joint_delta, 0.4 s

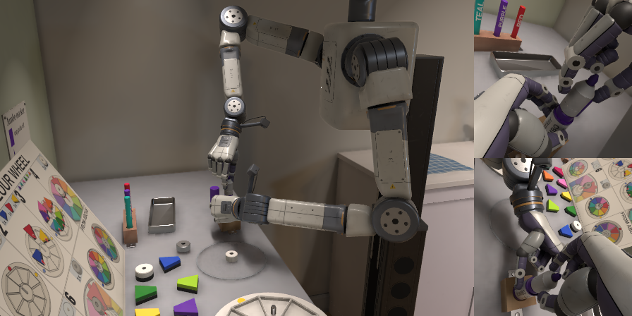R joints 109 13 -145 117 4 -16 102, 410 6 146, 0 1 -100, 34 94 1, 19, tips 15 23 124, 15 71 126, 7 44 74, -10 40 66, -21 39 60. L joints -10 17 -19 103 73 -41 6, 409 10 76, -13 -89 -44, -99 15 0, 23, tips 16 -28 124, 23 -66 125, 7 -66 125, -10 -43 56, -22 -41 51. Torso joints 889. Camera 386 1118 568, 0 -95 -30, -100 0 0

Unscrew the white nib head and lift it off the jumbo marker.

R361513670567763001622499t500500500i500500500m500500500r500500500l500500499 L500501501500502499500485t504459480i498522491m499520491r500500499l501501501
